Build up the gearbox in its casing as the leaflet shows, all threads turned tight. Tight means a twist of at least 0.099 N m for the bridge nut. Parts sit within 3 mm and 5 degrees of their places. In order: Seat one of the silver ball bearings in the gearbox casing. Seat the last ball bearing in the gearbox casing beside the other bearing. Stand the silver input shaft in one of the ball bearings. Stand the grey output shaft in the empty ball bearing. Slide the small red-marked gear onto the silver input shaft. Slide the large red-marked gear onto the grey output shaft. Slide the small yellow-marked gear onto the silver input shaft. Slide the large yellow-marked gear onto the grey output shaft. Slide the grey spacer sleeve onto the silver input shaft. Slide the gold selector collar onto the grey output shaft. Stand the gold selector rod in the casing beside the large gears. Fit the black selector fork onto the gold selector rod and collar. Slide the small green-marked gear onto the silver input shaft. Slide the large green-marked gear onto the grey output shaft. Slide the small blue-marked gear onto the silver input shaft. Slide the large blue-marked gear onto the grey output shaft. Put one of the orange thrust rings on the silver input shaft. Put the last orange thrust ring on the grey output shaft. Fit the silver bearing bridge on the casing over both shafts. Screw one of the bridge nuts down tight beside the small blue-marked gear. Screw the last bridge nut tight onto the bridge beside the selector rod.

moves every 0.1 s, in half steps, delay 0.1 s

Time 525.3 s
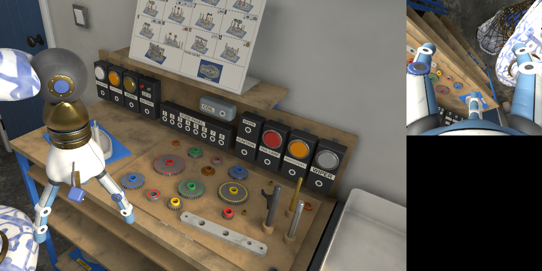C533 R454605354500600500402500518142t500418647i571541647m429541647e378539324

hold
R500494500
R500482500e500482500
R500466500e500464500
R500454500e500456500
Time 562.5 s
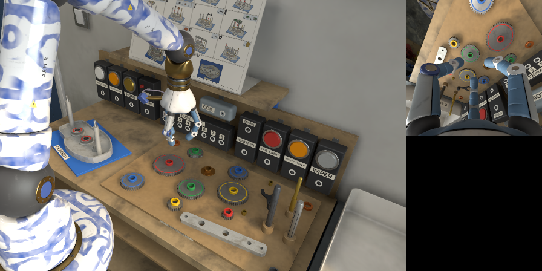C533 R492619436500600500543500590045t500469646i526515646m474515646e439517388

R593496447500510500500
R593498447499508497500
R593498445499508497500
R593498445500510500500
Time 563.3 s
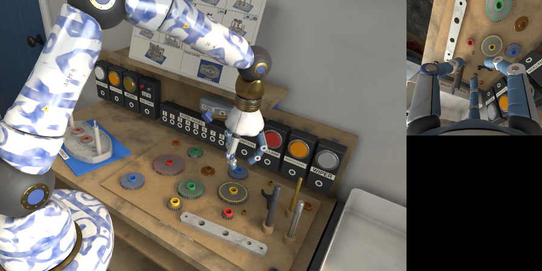C533 R533618412499600500554501584045t500469646i526515646m474515646e459524392

R593498447501510498500
R593498445501508498500e566544496
R593502445501508498500
R590508448501508498500
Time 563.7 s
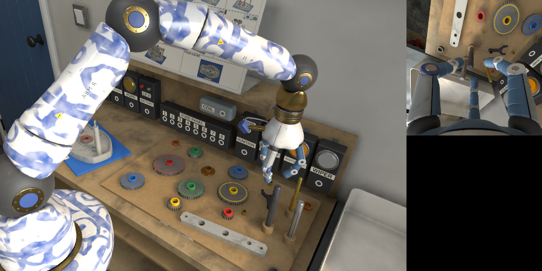C533 R553617400499600500560500580045t500469646i526515646m474515646e473533391

R574516456501508498500
R554522468501506498500
R531522482
R514518493
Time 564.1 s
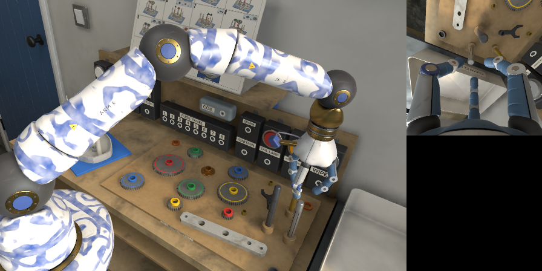C533 R568622392499600500564500577045t500469646i526515646m474515646e488545387

R503510497
R500504500
R500502500
hold
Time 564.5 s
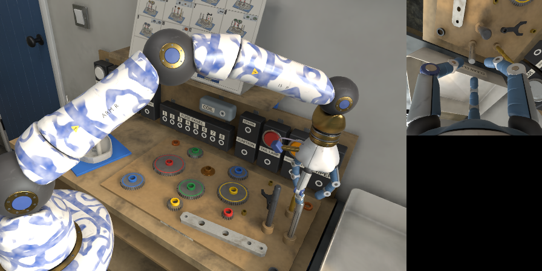C533 R568623391500600500564500577045t500469646i526515646m474515646e488546387

hold
hold
R496510499t500505500i496498500m504498500
R495524496t500510500i492496500
R496534494498502499500t500504500i497498500
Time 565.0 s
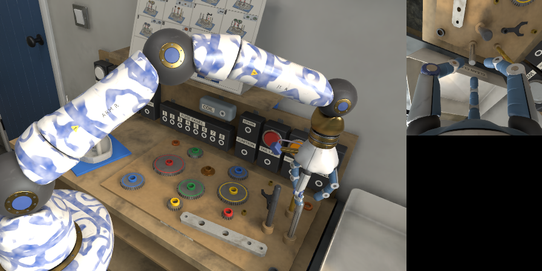C533 R568625391500600500564500577040t500472646i524514646m475514646e488545387

R496540494t500505500i496498500m504498500
R496534499500500500500i497498500m504498500
R498524499m504498500
R500516500t500502499i497498499m503498499
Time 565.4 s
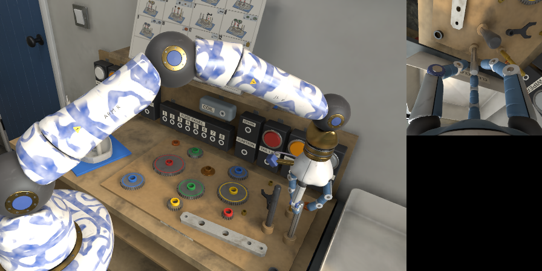C533 R567633390500600500564500577028t500479646i519511646m480512646e489547388

R500510500t500506498i493496497m507496497
R500504500t500499500i500500501m501500500
Rt500498501
hold
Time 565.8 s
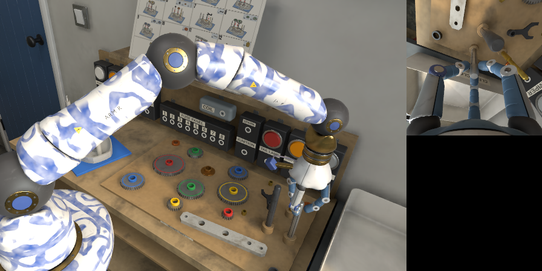C533 R567635390500600500564500577021t500481646i516509646m484510645e489548388

hold
Rt500504501i495497500m503498501
hold
Rt500505500i495497499m504498500
Rt500506500i495497500m505497500
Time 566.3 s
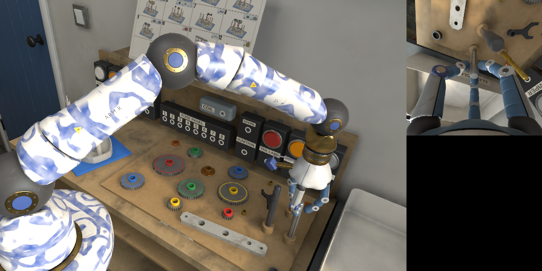C533 R567635390500600500564500577018t500483647i514508647m485509647e489548388

Rt500506500i495497500
Rt500502499i498499499m501499499
Rt500507495i490494493m509494494
Rt500514492i483490488m517489489
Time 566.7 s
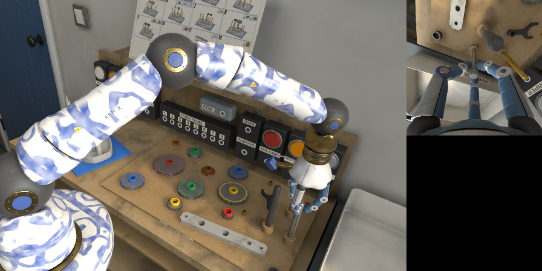C533 R567635390500600500564500577013t500486647i512507647m487508647e489548388

Rt500518490i479488485m521487486
Ri480488486m521488486
R500492500
R500480500t500516491
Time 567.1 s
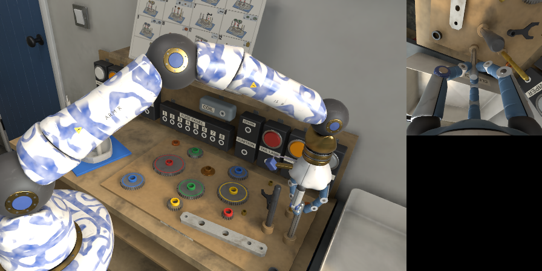C533 R567635390500600500564500577011t500487646i511506646m488507646e490548388

R500462500
R500442500
R500418500
R498400499
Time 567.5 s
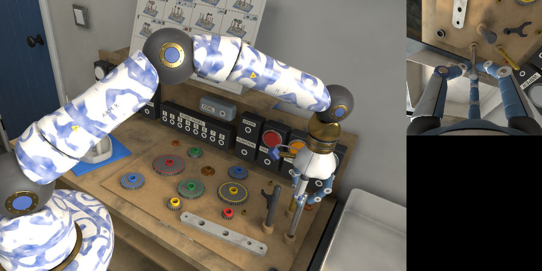C533 R567623390500600500564500576011t500487646i511506646m488507646e487544387

R500388500
R500388500e496490490
R491392505
R474398517
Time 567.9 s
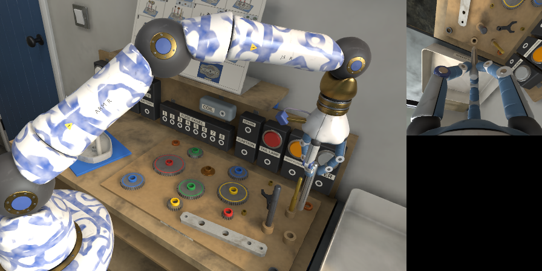C533 R567599391500600500564500576011t500487646i511506646m488507646e485540384

R451420530
R428454544
R410484557
R407504560500502500500
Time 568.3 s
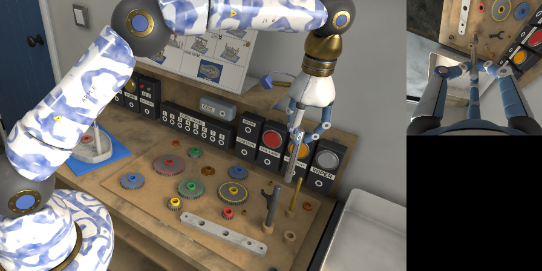C533 R552588400501600500565500576011t500487646i511506646m488507646e472529387

R407514560
R408516558
R406516557
R406516557
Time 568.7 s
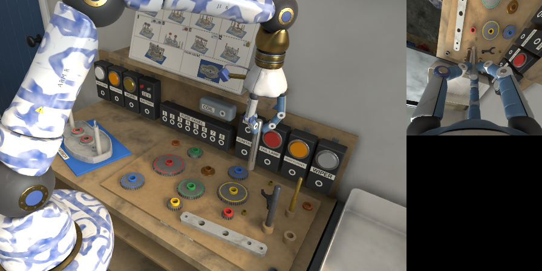C533 R532592413501600500565499576011t500487646i511506646m488507646e455520386

R408516558
R408516558e450484495
R408516558
R405516559
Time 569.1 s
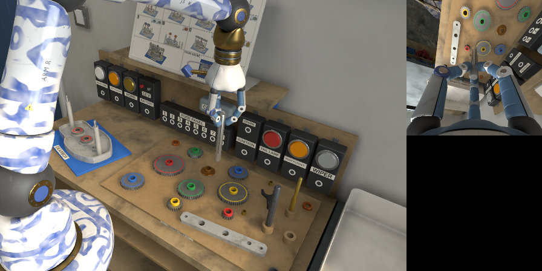C533 R515596424501600500565499576011t500487646i511506646m488507646e446517385

R408516558501502503500
R408516558
R407518560
R408518558
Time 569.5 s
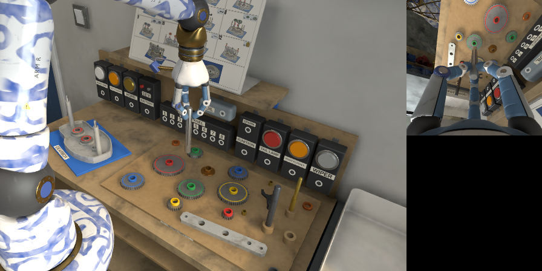C533 R494600437501600500566500575011t500487646i511506646m488507646e438515383

R406516557
R406516557
R406516557
R408518558
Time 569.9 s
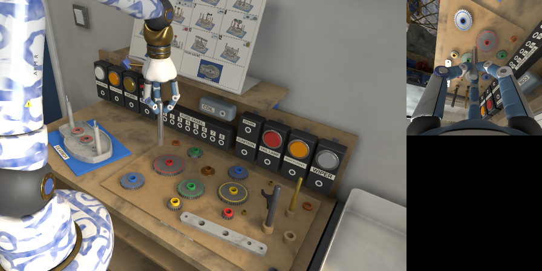C533 R474604449501600500566500575011t500487646i511506646m488508646e433515384

R408518558
R408518558
R408516558501502503500e469514535
R408516558
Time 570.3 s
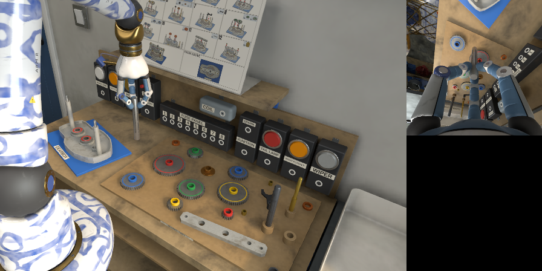C533 R454608462501600500566500575011t500487646i511506646m488508646e428516390

R408516558
R408518558
R408518558
R408518558
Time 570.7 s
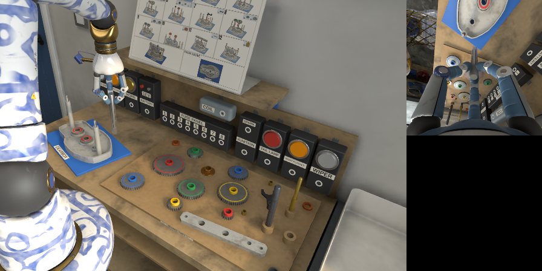C533 R434612475500600499567500575011t500487646i511506646m488508646e421521399

R408518558
R408516558
R408518558
R408524556
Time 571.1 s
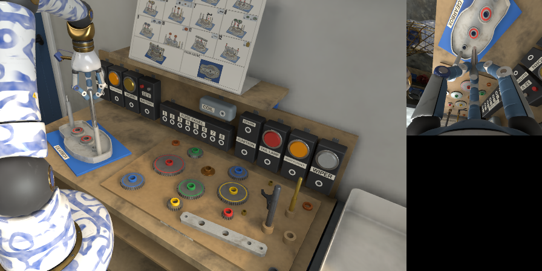C533 R411617489500600499567500575011t500487646i511506646m488508646e411532411

R421528552
R438530542
R459528527502502501500
R479520515
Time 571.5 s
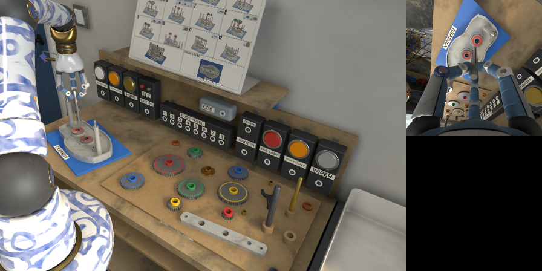C533 R397624498500600499567500574011t500487646i511506646m488508646e405542420

R491512507
hold
R500500500
hold
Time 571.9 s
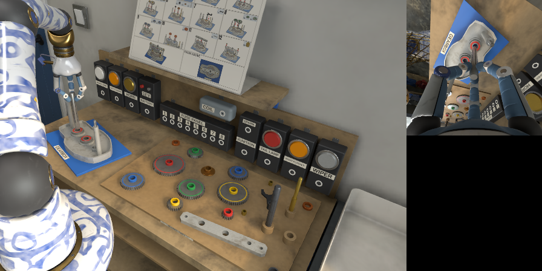C533 R396626499500600500567500574011t500487646i511506646m488508646e404544421

hold
hold
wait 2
R500498500
R499502504497500501500
